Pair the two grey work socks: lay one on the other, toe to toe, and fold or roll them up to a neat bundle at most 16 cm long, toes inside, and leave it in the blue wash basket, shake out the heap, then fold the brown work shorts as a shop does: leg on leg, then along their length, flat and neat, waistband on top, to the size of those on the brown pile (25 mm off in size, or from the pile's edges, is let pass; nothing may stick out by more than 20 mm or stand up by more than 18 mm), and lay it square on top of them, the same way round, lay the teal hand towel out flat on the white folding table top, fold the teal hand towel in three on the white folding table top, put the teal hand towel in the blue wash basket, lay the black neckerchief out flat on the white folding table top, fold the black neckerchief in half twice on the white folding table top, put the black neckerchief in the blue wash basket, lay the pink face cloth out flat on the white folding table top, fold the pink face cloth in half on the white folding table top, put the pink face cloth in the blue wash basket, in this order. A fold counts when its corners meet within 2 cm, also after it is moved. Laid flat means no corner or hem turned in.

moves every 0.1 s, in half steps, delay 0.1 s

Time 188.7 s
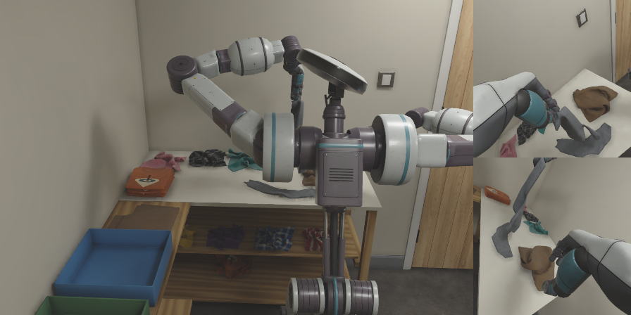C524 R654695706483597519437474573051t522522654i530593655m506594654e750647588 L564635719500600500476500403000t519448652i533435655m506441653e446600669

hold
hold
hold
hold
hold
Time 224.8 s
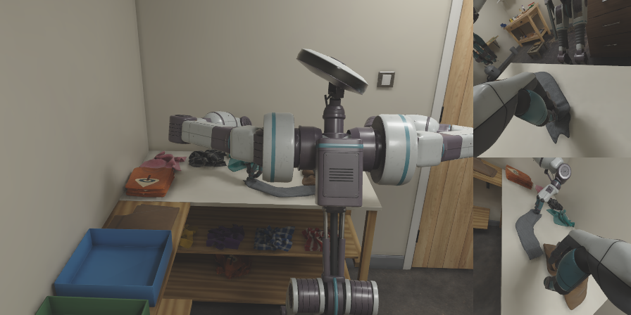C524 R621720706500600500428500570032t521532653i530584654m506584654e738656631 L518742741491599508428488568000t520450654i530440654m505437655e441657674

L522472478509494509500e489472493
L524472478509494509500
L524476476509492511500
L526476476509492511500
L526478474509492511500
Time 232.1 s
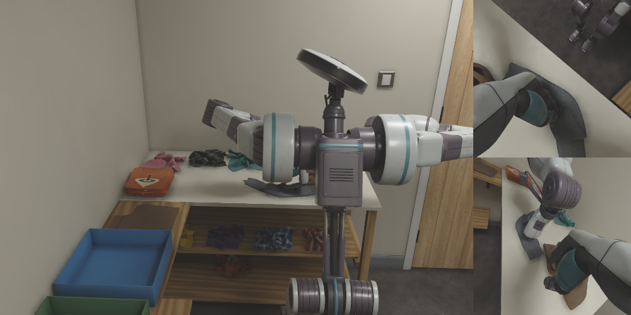C524 R621720706500600500428500570032t521532653i530584654m506584654e738656631 L556746718428564526440423522000t521450652i530434654m506430654e478650699

L506496499t500515501i500487500m500488500
L508498497t499507501m500490501
L508498497m500491501
L508500497m500492502
L506500497m500492502
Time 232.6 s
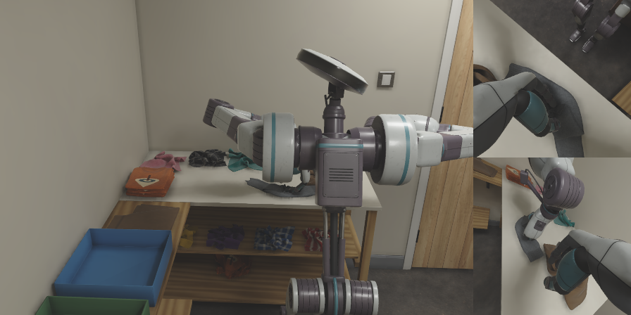C524 R621720706500600500428500570032t521532653i530584654m506584654e738656631 L557745718428564526440423522030t521468654i530417654m506418653e479650699

L504500498
L504500498
Lm500495502
hold
hold
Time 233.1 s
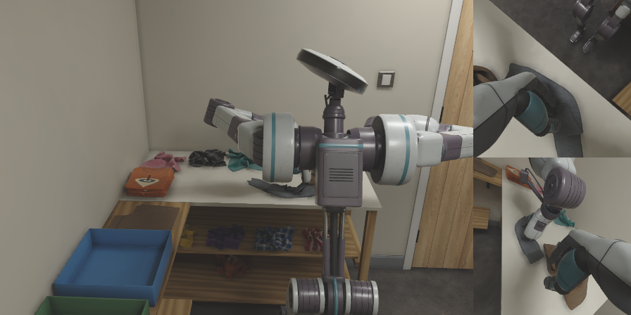C524 R621720706500600500428500570032t521532653i530584654m506584654e738656631 L558744717428564526440423522032t521468654i530417654m506415655e479650700

L508494497498500498500
L517484493497500494500m499497501
L523472490495500492500
L521464492495500488500m500503499
L508460499493504483500m500504499
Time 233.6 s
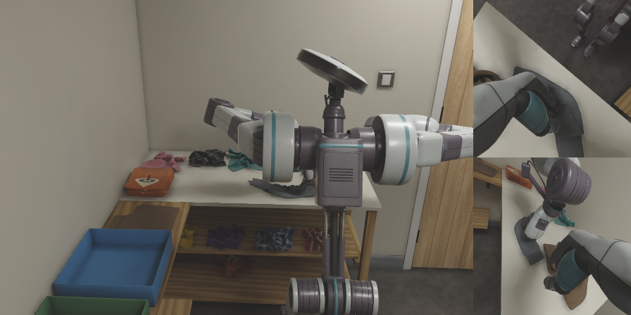C524 R621720706500600500428500570032t521532653i530584654m506584654e738656631 L563739716432569525435428524033t521468654i530417654m505413655e478649699

L487460509490510479500e444482475
L468460519488512479500
L457460528488514479500
L449466534490514479500m500501500
L442470539490514479500
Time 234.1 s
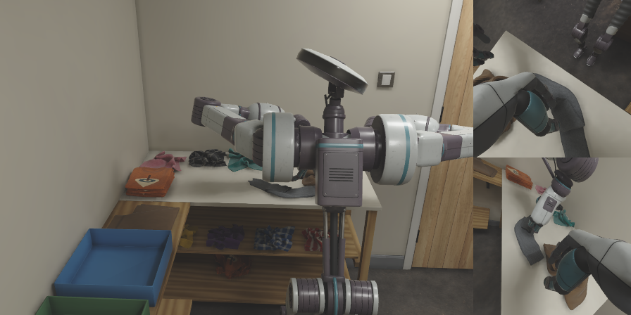C524 R621720706500600500428500570032t521532653i530584654m506584654e738656631 L556730721449583524426444537031t521468654i530417654m505416655e461645691

L440478539490514479500
L440484539488514479500
L442494537488512481500e453506464
L444498539487510483500
L446502539487512485500
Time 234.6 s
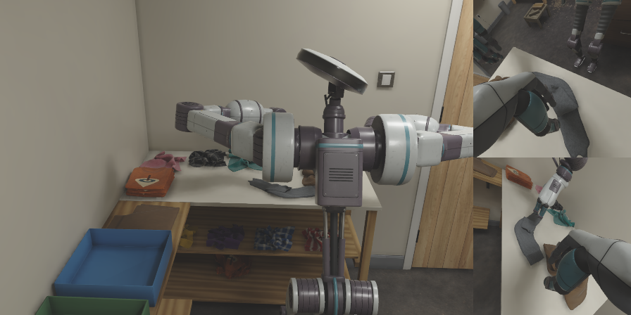C524 R621720706500600500428500570032t521532653i530584654m506584654e738656631 L542726730468593520423462551031t521468654i530417654m505417655e447647680

L446506537487512485500
L442510537487510485500
L440514539485510483500
L440518541485512483500e495518493
L440522541487512485500e498514498
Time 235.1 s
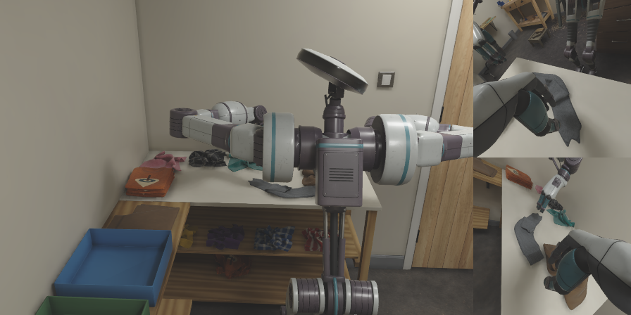C524 R621720706500600500428500570032t521532653i530584654m506584654e738656631 L527729740485598511424482563031t521468654i530417654m505417655e443653676

L446524537489510487500
L451526532491508489500
L461520527493506491500
L472516518495504493500
L487508509
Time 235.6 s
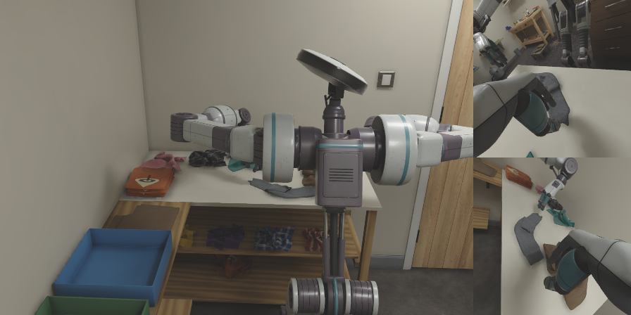C524 R621720706500600500428500570032t521532653i530584654m506584654e738657631 L516735747496600503427495569031t521468654i530417654m505417655e444657676

hold
hold
hold
L506506501500502500500
L510512501498502500500
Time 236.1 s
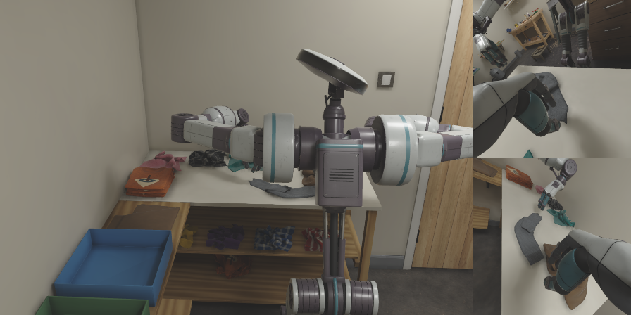C524 R621720706500600500428500569032t521532653i530584654m506584654e738657631 L516735748496600504428495569031t521468654i530417654m505417655e444658677

L518520502496504498500
L520524502496504498500
L520532500496504496500e519512514
L514536501496504496500
L508536501
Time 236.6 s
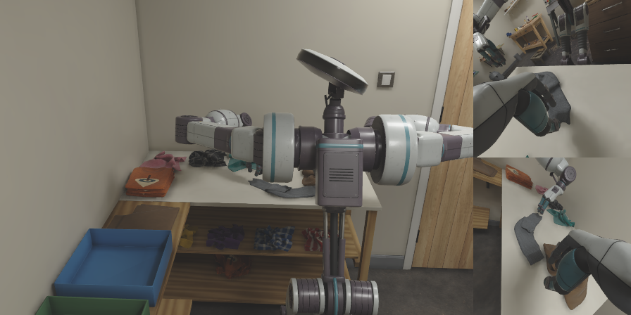C524 R621720706500600500428500570032t521532653i530584654m506584654e738656631 L521742748499600500430499572031t521468654i530417654m505417655e449661680

L502534498
L498526500
L500518500
L500510500
hold
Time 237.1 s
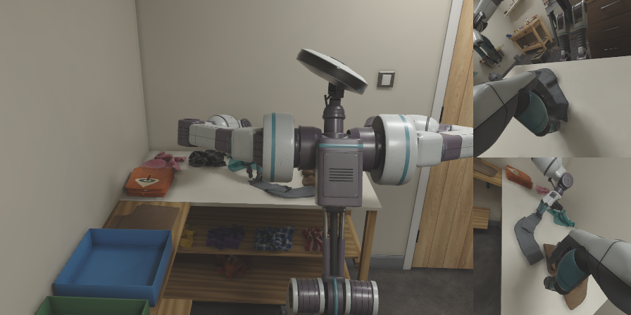C524 R621720706500600500428500570032t521532653i530584654m506584654e738657631 L521748748499600500431500572031t521468654i530417654m505417655e450664681

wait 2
L500502500
hold
L500504500
L500504500
L500506500
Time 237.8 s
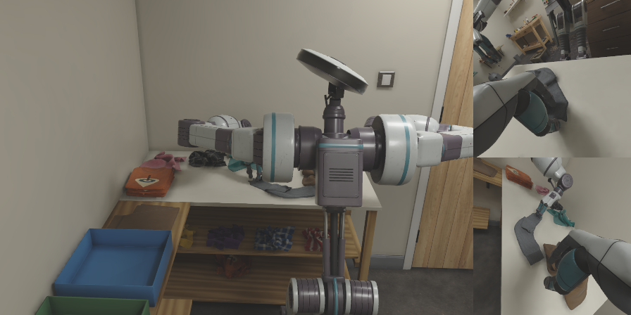C524 R621720706500600500428500570032t521532653i530584654m506584654e738657631 L521749748499600500431500572031t521468654i530417654m505417655e450665681

L500506500
hold
L500504500
L500504500
hold
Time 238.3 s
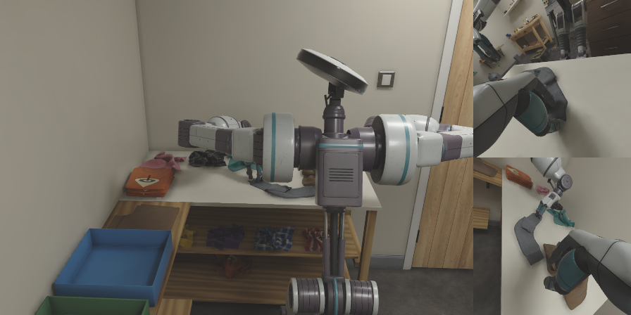C524 R621720706500600500428500570032t521532653i530584654m506584654e738657631 L521750748499600500431500572031t521468654i530417654m505417654e450665681

Lm501499500
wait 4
L500504500i499500501
hold
Lm499499501
Li500499500
hold
Li500498500
hold
hold
Lt500495500i500504500m500504500
Lt500493500i500505500m500505500
Lt500493500i500505500m500505500
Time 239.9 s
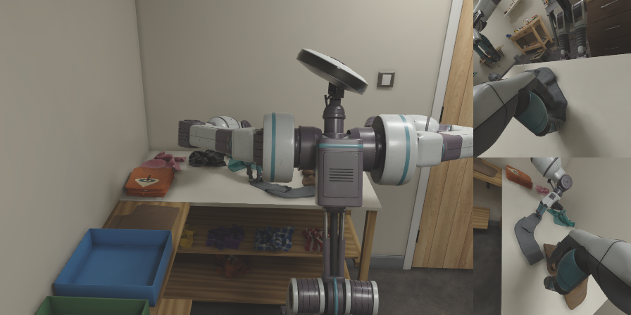C524 R621720706500600500428500570032t521532653i530584654m506584654e738657631 L521750748500600500431500572027t521466654i529419655m506419655e451666681

Lt500494499i500505500m500505500
Lt500494499i500505500m500505500
Lt500494500i500506500m500505500
Lt500496500i500506500m500505500
Lt500496500i500506500m500505500
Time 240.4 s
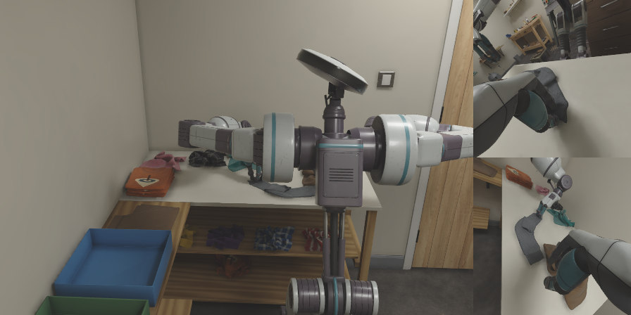C524 R621720706500600500428500570032t521532653i530584654m506584654e738657631 L521750748500600500431500572009t521457653i529427655m506427654e451666681

L498506502t500495500i500506500m500505501
Lt500495500i500507500m500504501
L498504500t500495500i500507499m500505500
Lt500494500i500507499m500505500
Lt500493499m500505500
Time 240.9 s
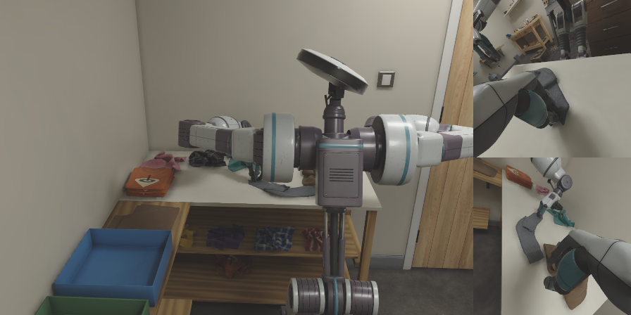C524 R621720706500600500428500570032t521532653i530584654m506584654e738657631 L521750748500600500431500572000t521452654i530434656m506435654e450666680

Lt501491497i500507498m500502499
Lt502478492i499516494m501506497
Lt504467486i499523490m501509495
Lt504466484i498524489m501511494
Li499523489
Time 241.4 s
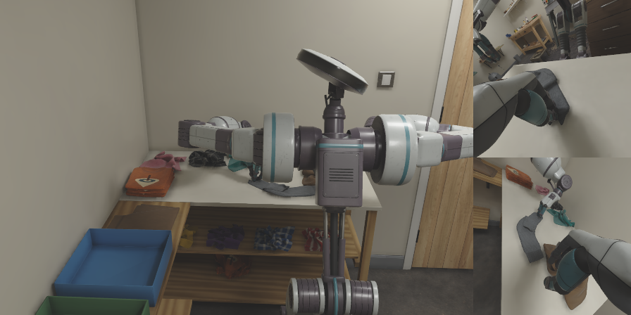C524 R621720706500600500428500570032t521532653i530584654m506584654e738657631 L521750748500600500431500572000t520449653i528438655m506437654e450666680

hold
L500504502
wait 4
L500506500
hold
hold
L500504502
hold
hold
hold
L500494498
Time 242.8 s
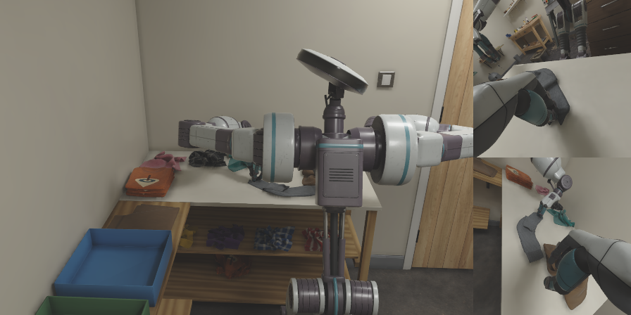C524 R621720706500600500428500570032t521532653i530584654m506584654e738657631 L521750748499600500431500572000t520448653i531438655m505437654e451666681

L503486494502500502500
L505474490506498505500
L507464487506498505500
L508456481507496507500
L512456479507496507500
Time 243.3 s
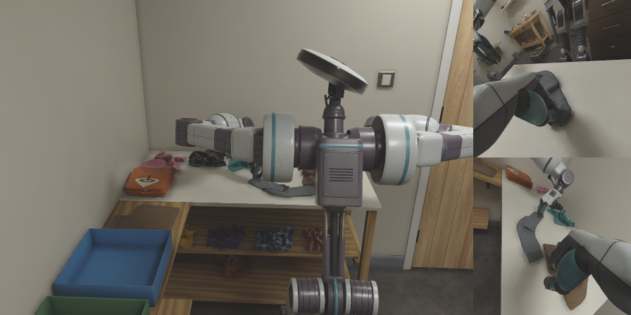C524 R621720706500600500428500570032t521532653i530584654m506584654e738657631 L522743745496600504429494571000t520448653i531438655m505437654e447662678

L516460477509496509500e481468488
L516468475509496511500
L518472474511496513500
L521478472513494515500t505467485
L523478470515494515500
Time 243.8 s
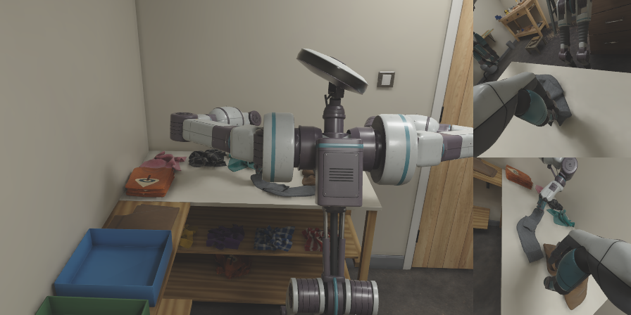C524 R621720706500600499428500570032t521532653i530584654m506584654e738656631 L526735739485598514428479566000t520448653i531438655m505437654e443655676

L525480468515494515500
L527482468515494515500
L529488470515494517500
L529494472515494517500e509478511
L530498475515494517500
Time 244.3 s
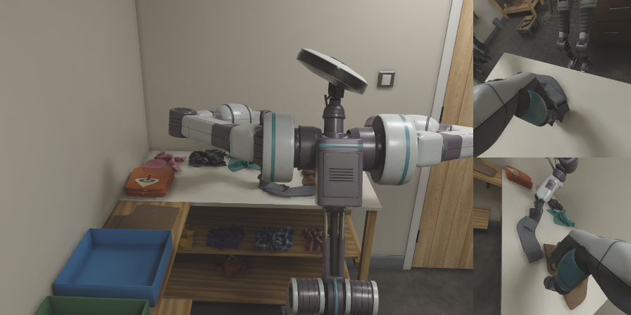C524 R621720706500600500428500570032t521532653i530584654m506584654e738656631 L533731732469592525429460558000t520448653i531438655m505437654e443650677

L530504477515492517500
L530508477515492517500
L530512479513492517500
L532512481513492517500
L534516481513492517500
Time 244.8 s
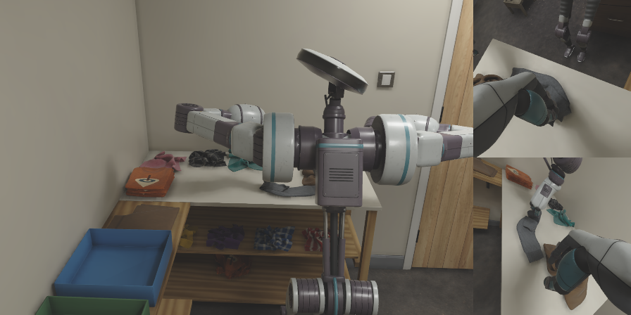C524 R621720706500600500428500570032t521532653i530584654m506584654e738656631 L540732726453582533433442547000t521448653i531438655m505437654e450648683

L534518481513494517500e545496534
L534522481513494517500
L532526483511492515500
L530532483507492513500
L525532486505494510500
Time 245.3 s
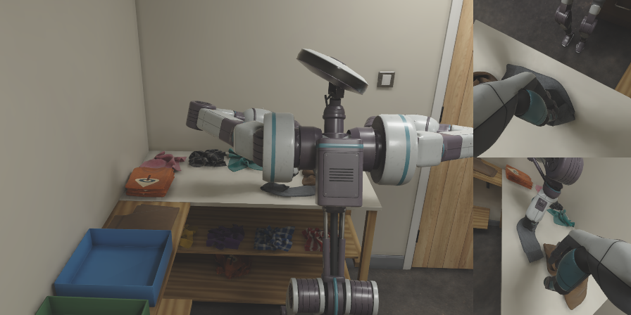C524 R621720706500600500428500570032t521532653i530584654m506584654e738656631 L547738722439570537440429537000t521448653i531438655m505437654e463650691

L519528490505496507500
L513520493504498504500
L508510495
hold
hold
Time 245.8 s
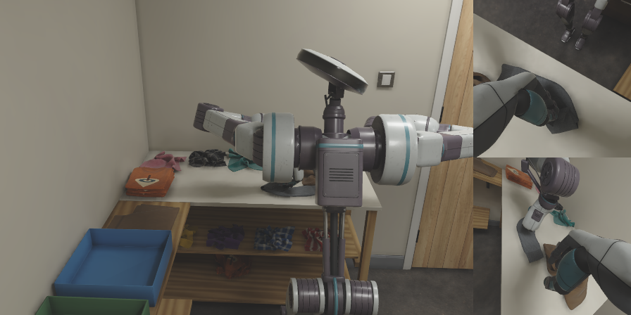C524 R621720706500600500428500570032t521532653i530584654m506584654e738656631 L550742720436567537442426534000t521447653i531438655m505437654e468652694

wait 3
Lt504472487i498519491m501508495
Lt502491495i499503498m501497499
L502502500502498500500t501513500i500487500m501486500
L502502498t501518501i501481500m501486500
L504500498t501521501i500483500m500483501
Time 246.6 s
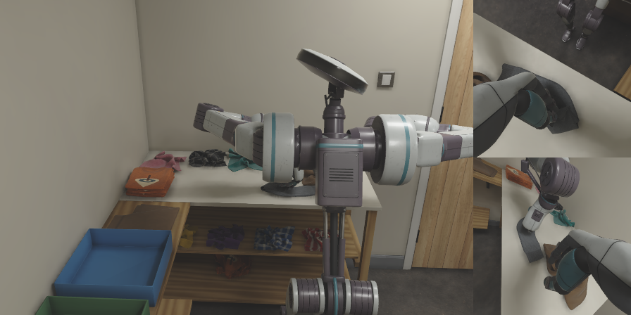C524 R621720706500600500428500570032t521532653i530584654m506584654e738657631 L551743720436567537442426533010t521457653i530427655m506426654e468653694

L504500498t500511501i500490500m500490501
L504500498t500504500m500495501
hold
L502500498
L502500498
hold
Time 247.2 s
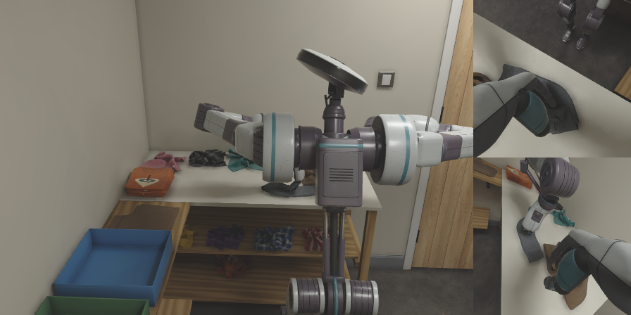C524 R621720706500600500428500570032t521532653i530584654m506584654e738657631 L551743720436567537442426533030t521467653i530417655m506417655e469653695

hold
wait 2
L504492496498500498500
L508482495495500493500
L510470495493500489500
L508466495489500485500e475484488
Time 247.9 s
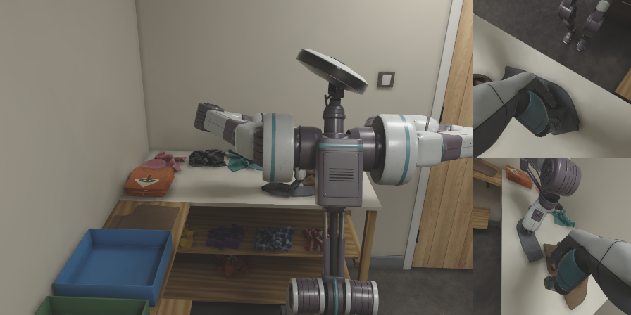C524 R621720706500600500428500569032t521532653i530584654m506584654e738657631 L553740719438570536440428535030t521467653i530417655m506417655e467652694

L502464498488498479500
L496464504484498475500
L491468509482500472500
L489470515484500473500
L484474521484500473500
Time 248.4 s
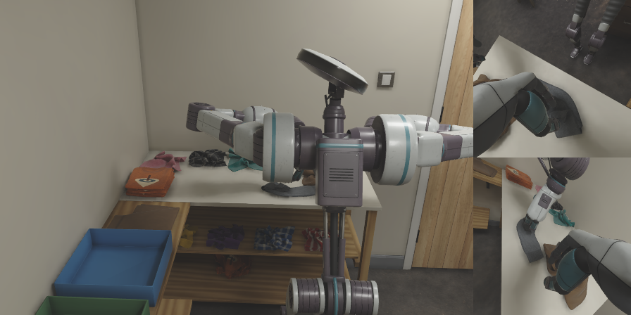C524 R621720706500600500428500570032t521532653i530584654m506584654e738656631 L554732719454585526427447542030t521467653i530417655m506417655e456651687

L478478526484500473500
L475484528484500475500
L473490528488500479500
L478496524491500485500
L482500519493500489500e487502489
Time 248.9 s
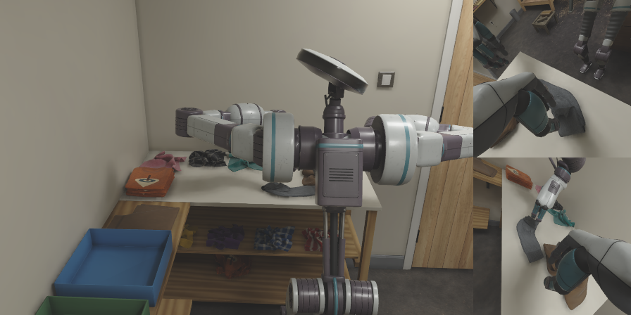C524 R621720706500600500428500570032t521532653i530584654m506584654e738656631 L549727725474595515417470547030t521467653i530417655m506417655e447654679

L491500509
L496498504
hold
hold
L498502502496500496500
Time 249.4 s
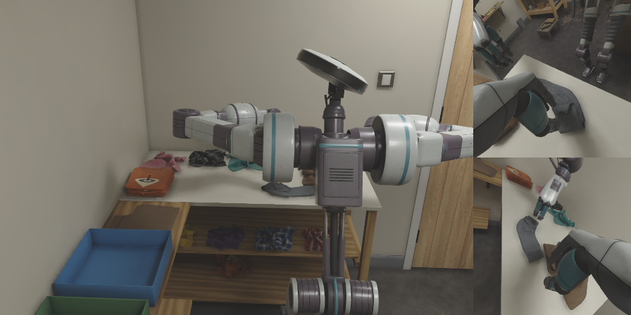C524 R621720706500600500428500570032t521532653i530584654m506584654e738657631 L547727727477596513416474548030t521467653i530417655m506417655e446653679

L493506505495502492500
L489512507491504487500
L489514509487504483500
L489520509486504477500
L489526509484506475500
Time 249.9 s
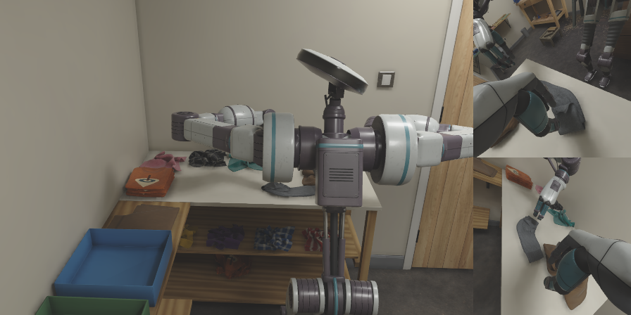C524 R621720706500600500428500570032t521532653i530584654m506584654e738657631 L546730728488599506415487552030t521467653i530417655m506417655e444658676

L489530507482508472500
L492532505482508472500
L494536503482506474500e505536494
L496536504484506476500
L500534502489504485500
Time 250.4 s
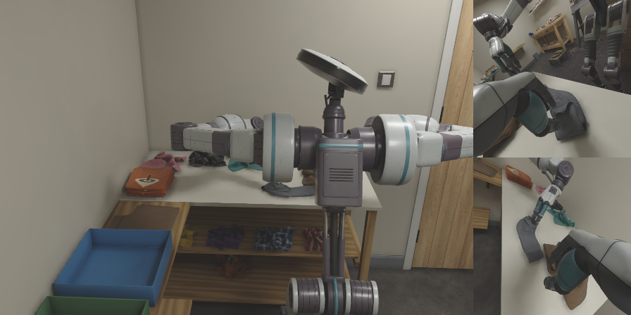C524 R621720706500600500428500570032t521532653i530584654m506584654e738656631 L545738729512599491419515557030t521467653i530417655m506417655e444668674

L502534498
L504528496500500498500
L502520496
L502510498
hold
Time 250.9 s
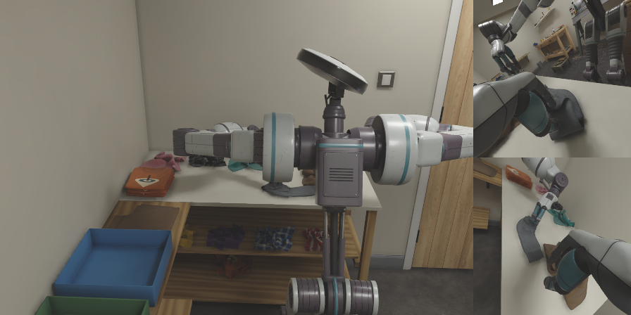C524 R621720706500600500428500570032t521532653i530584654m506584654e738656631 L545745728517598488421521557030t521467653i530417655m506417655e445673674

hold
hold
L502500498
L505500494498500500500
L511498491498500498500
L515498487496500496500
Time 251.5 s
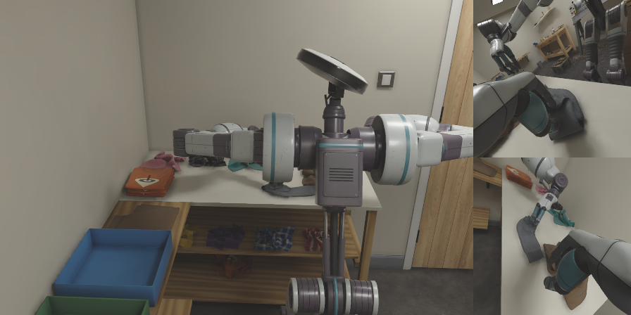C524 R621720706500600500428500570032t521532653i530584654m506584654e738656631 L546745728517598487421522557030t521467653i530417655m506417655e446673674

L517498485496500496500
L520496484496500496500e502500502
L520496484496500496500
L522496484496500496500
L524498482
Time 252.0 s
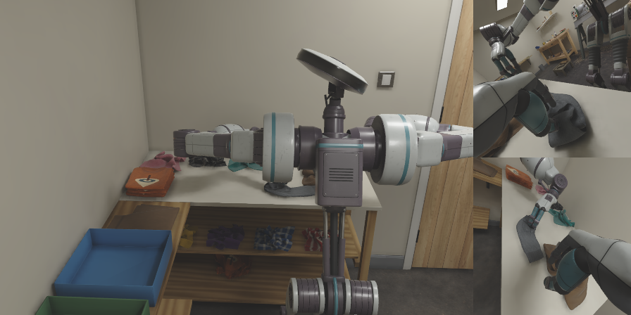C524 R621720706500600500428500570032t521532653i530584654m506584654e738656631 L551744724521597484422526556030t521467653i530417655m506417655e446674674

L524498480
L524498478
L526498478
L524498482
L519498486
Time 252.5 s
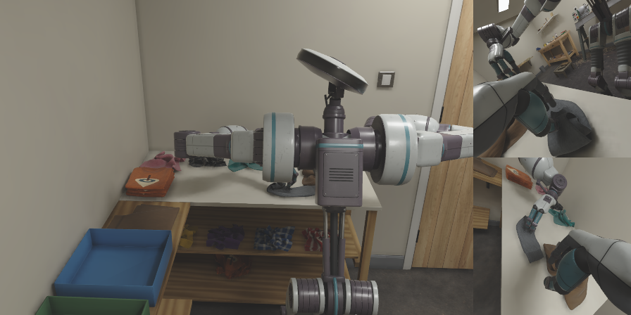C524 R621720706500600500428500570032t521532653i530584654m506584654e738656631 L558743719521596484422527556030t521467653i530417655m506417655e447675674

L515496489502500502500e501490506
L511492493504500504500
L506484497507500509500
L506476497507500509500
L506472497507500509500
